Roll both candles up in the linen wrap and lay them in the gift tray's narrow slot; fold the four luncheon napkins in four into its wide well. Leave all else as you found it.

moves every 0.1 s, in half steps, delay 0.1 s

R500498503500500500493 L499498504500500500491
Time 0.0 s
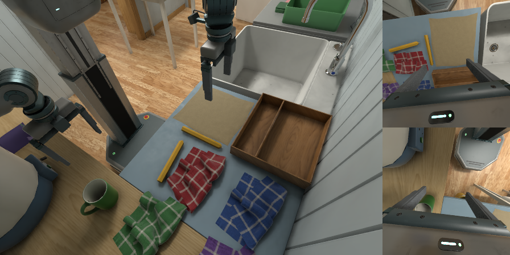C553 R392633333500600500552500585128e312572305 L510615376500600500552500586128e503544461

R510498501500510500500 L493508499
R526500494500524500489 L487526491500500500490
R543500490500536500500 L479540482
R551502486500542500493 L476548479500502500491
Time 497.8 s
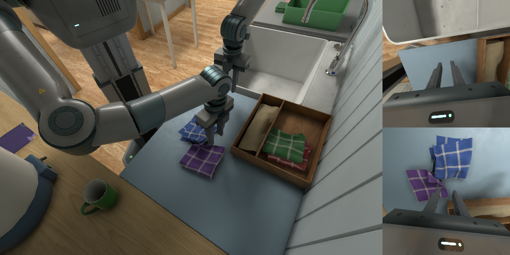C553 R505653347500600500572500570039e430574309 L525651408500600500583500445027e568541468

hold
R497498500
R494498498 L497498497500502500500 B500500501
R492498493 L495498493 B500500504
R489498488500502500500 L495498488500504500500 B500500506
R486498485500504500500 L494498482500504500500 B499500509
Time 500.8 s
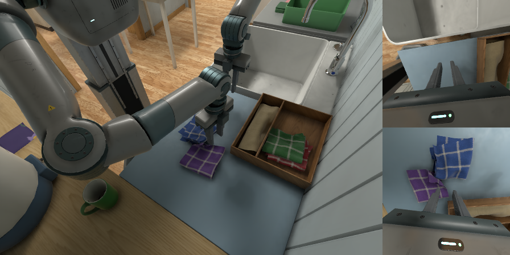C553 R505653347501600500572499570039e438574294 L525651407500600500583500444027e559545475

hold
L496498499
hold
hold
hold
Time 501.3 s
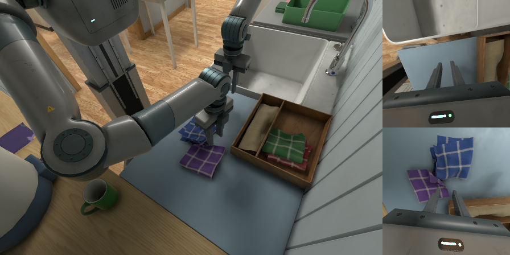C553 R505653346500600500572499569039e438574294 L525651407500600500583500444027e559545474

R487492491500514500500
R476486482500528500500
R467482474500538500500
R465484473500542500500
R466486476500542500500
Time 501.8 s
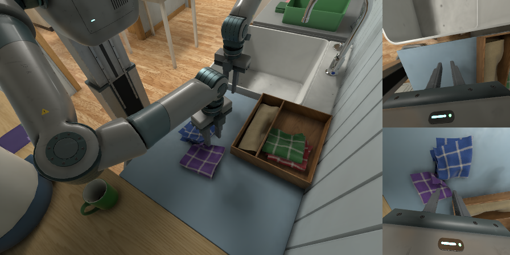C553 R501651344500600500582499557039e433574291 L525651407500600500583500444027e559545474

R467488477500542500500
R466490478500542500500 L497500497
R467494480500542500500 L494500492502500501503
R468496483500542500500 L490500484
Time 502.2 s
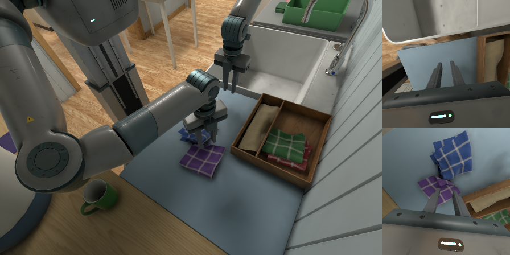C553 R496650340501600500594499535039e427575288 L525651406500600500583500444027e559545474

R468496485500542500500 L487500475503500503500
R468498485500542500500 L482502466
R468498488500542500500 L480504456
R471500491500542500500 L476506448500500503500
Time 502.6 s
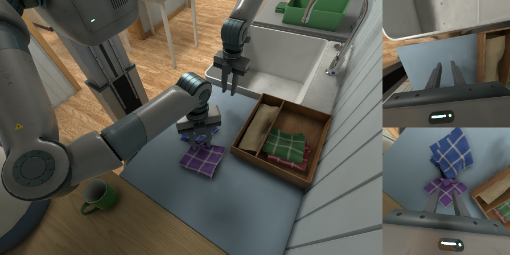C553 R491649337501600500599499511039e422576286 L523651402498600501583502444030e559546467

R472502492500542497500 L473506440500500503503
R471506494498542496500 L471506430500500503500
R470510495498540493497 L469506423502500501504
R470516495498540493500 L464508416502500501500e484514405
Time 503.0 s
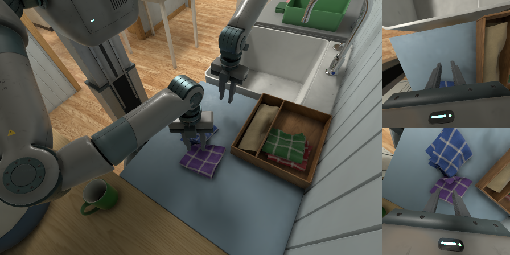C553 R486650336502600499599498486039e416579285 L519653391497600502583504444030e558549455

R471518496500542494497 L462510409502500501500e480516401
R472522499500542494500 L460510402500498503500e474516396
R473524501500542494500 L458510398500498503500
R473528503497540495500 L455510393500500503500
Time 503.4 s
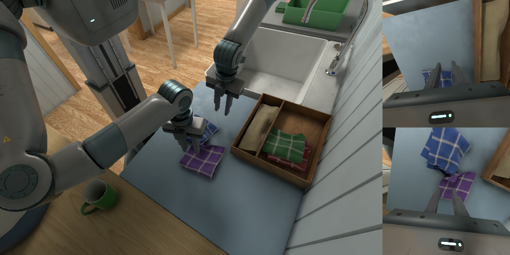C553 R482653335505600498593494463035e410584285 L513655376495600503583506444034e554552438

R476528503497538495500 L455510396500500503503
R482520503498528496500 L467508424
L481504460
hold
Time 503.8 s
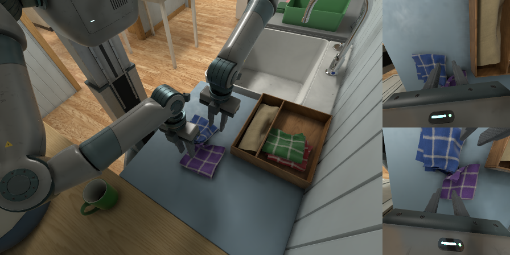C553 R478658335507600496583491445035e406588287 L506657360494600504583507445037e548555425

hold
hold
hold
hold
